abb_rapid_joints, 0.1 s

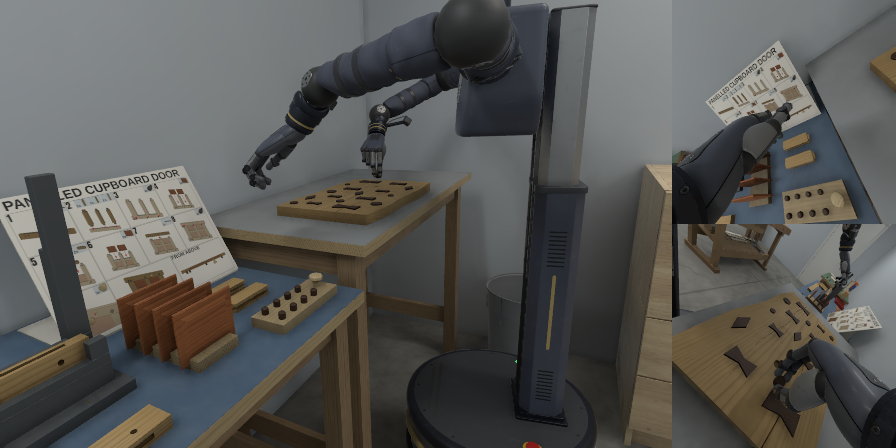R joints 88 72 -112 114 120 -45 -69, 393 -228 905, 0 6 -100, 0 100 6, 10, tips 15 34 124, 24 59 125, 6 59 125, -10 42 56, -22 42 51. L joints 65 89 -76 122 58 -52 45, 467 385 972, 0 0 -100, -100 0 0, 0, tips 64 -96 80, 23 -81 105, 5 -84 111, -13 -78 106, -32 -69 91. Torso joints 724. Base. Camera 92 1173 1133, 30 -91 -27, -95 -30 -5
T_ROB_R: MoveAbsJ [87.6,71.6,-111.9,114.1,119.8,-45.2,-69.0], vmax, fine, tool0;
T_ROB_R: g_MoveTo 9.7;
T_ROB_R: Set_thumb [15.1,34.1,123.6];
T_ROB_R: Set_index [24.2,58.9,125.2];
T_ROB_R: Set_middle [6.1,58.6,124.7];
T_ROB_R: Set_ring [-10.0,42.2,56.0];
T_ROB_R: Set_little [-22.1,42.0,50.8];
T_ROB_L: MoveAbsJ [64.8,88.5,-75.5,122.2,58.2,-52.1,44.5], vmax, fine, tool0;
T_ROB_L: g_MoveTo 0.0;
T_ROB_L: Set_thumb [64.2,-96.0,79.7];
T_ROB_L: Set_index [23.2,-80.6,104.8];
T_ROB_L: Set_middle [4.5,-84.2,110.8];
T_ROB_L: Set_ring [-13.4,-78.0,105.9];
T_ROB_L: Set_little [-31.5,-68.6,91.1];
Set_torso [723.7];
Set_base [0.0,0.0,0.0];

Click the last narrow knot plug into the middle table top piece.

T_ROB_R: MoveAbsJ [87.3,66.9,-112.6,116.4,115.6,-40.4,-61.5], vmax, fine, tool0;
T_ROB_R: g_MoveTo 0.0;
T_ROB_R: Set_thumb [15.8,45.1,120.7];
T_ROB_R: Set_index [23.0,54.1,123.7];
T_ROB_R: Set_middle [6.4,53.6,123.0];
T_ROB_R: Set_ring [-10.0,42.5,55.8];
T_ROB_R: Set_little [-21.5,42.0,51.3];
T_ROB_L: MoveAbsJ [64.9,88.6,-75.4,122.4,58.3,-52.3,44.5], vmax, fine, tool0;
T_ROB_L: Set_thumb [63.6,-96.5,79.2];
T_ROB_L: Set_index [23.3,-80.5,104.8];
T_ROB_L: Set_ring [-13.4,-77.9,105.9];
T_ROB_L: Set_little [-31.6,-69.2,91.7];
